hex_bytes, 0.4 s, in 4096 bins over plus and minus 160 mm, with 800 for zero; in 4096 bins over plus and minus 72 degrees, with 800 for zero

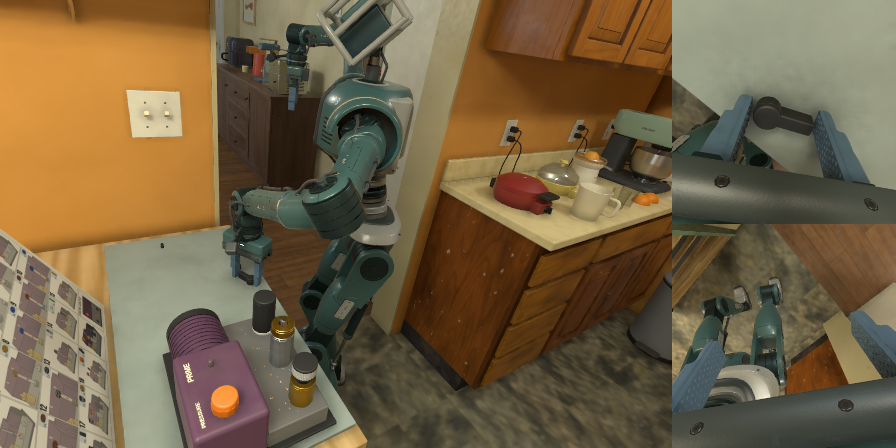R -114 258 1309, 0 100 0, -2 0 100, 110. L -148 580 752, 0 100 0, -91 0 42, 54. Base. Camera 604, 6 47 88, 99 -13 0

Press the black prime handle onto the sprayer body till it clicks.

800800800800800800000800800800800800800A62800800800
